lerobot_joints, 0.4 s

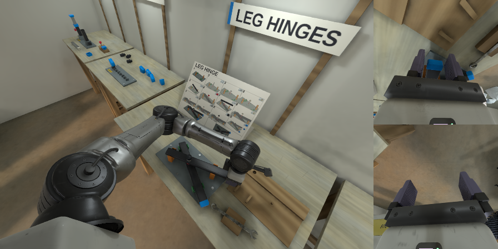R joints -34 95 48 141 103 -96 55, 300 -359 258, 0 0 -100, 0 -100 0, 94. L joints 51 47 -63 115 65 -97 14, 451 226 50, 0 0 -100, -72 -69 0, 46. Torso joints 259. Base. Head 68 49. Camera 189 72 646, 25 61 -75, 93 -37 0
{"right_j1.pos": -34.2, "right_j2.pos": 94.8, "right_j3.pos": 48.4, "right_j4.pos": 140.9, "right_j5.pos": 103.5, "right_j6.pos": -95.7, "right_j7.pos": 54.7, "right_grip.pos": 100, "left_j1.pos": 51.1, "left_j2.pos": 47.5, "left_j3.pos": -63.2, "left_j4.pos": 114.7, "left_j5.pos": 65.5, "left_j6.pos": -96.8, "left_j7.pos": 13.5, "left_grip.pos": 49, "t1.pos": 259.4, "forward.pos": 0.0, "left.pos": 0.0, "turn_left.pos": 0.0, "pan.pos": 68.0, "tilt.pos": 49.0}

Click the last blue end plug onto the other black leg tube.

{"right_j1.pos": -34.2, "right_j2.pos": 94.8, "right_j3.pos": 48.4, "right_j4.pos": 140.8, "right_j5.pos": 103.5, "right_j6.pos": -95.6, "right_j7.pos": 54.7, "right_grip.pos": 100, "left_j1.pos": 52.4, "left_j2.pos": 47.0, "left_j3.pos": -62.6, "left_j4.pos": 115.1, "left_j5.pos": 66.8, "left_j6.pos": -98.5, "left_j7.pos": 14.1, "left_grip.pos": 49, "t1.pos": 259.4, "forward.pos": -0.1, "left.pos": 0.1, "turn_left.pos": 0.0, "pan.pos": 67.9, "tilt.pos": 49.0}
